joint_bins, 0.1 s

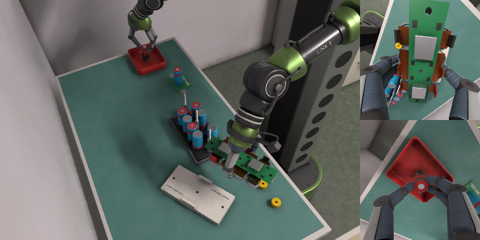R joints 33 -9 72 -14 -24 -160, 354 -411 781, 0 0 -100, -74 67 0, 23, tips 0 -20 145, 12 20 147, -12 21 147. L joints 4 -24 98 -23 -39 -143, 343 268 860, 0 0 -100, 89 46 0, 74, tips 0 45 145, 12 -46 147, -12 -46 147. Torso joints 829. Base. Camera 635 618 1557, -24 -60 -76, -90 43 -6

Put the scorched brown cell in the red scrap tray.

128 128 127 128 128 129 17 128 128 128 128 128 128 128 128 128 128 128 128 128 128 128 120 128 128 128 128 128 128 128 128 128 128 128 128 128
